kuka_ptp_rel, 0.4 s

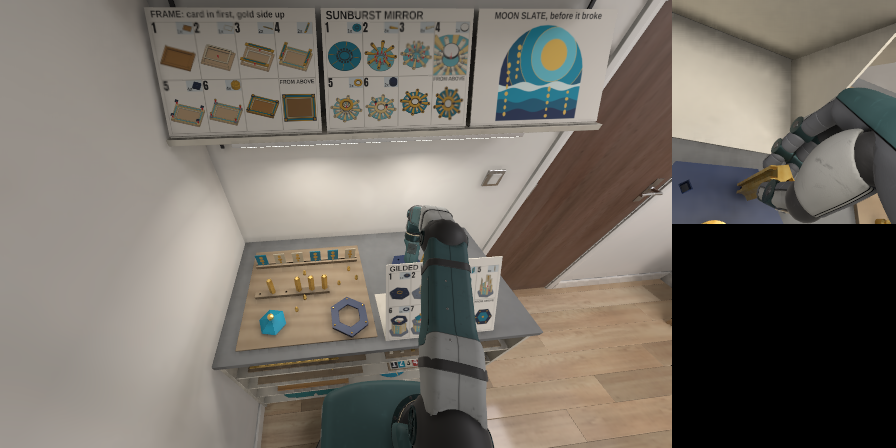R joints 12 67 59 80 -168, 603 -139 928, 15 -16 -98, -91 37 -20, 7, tips 16 36 124, 23 57 124, 6 57 125. Torso joints 748. Base. Camera 23 174 1706, 74 1 -68, 1 -100 0

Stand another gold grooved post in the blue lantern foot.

PTP_REL {A1 0.06, A2 0.98, A3 -0.93, A4 0.19, A5 -0.13}
GRIP(6.4)
SET_thumb({thumb_x 0.4, thumb_y -8.8, thumb_z 2.5})
SET_index({index_x 0.7, index_y 3.9, index_z 1.0})
SET_middle({middle_x 0.0, middle_y 4.6, middle_z 1.2})
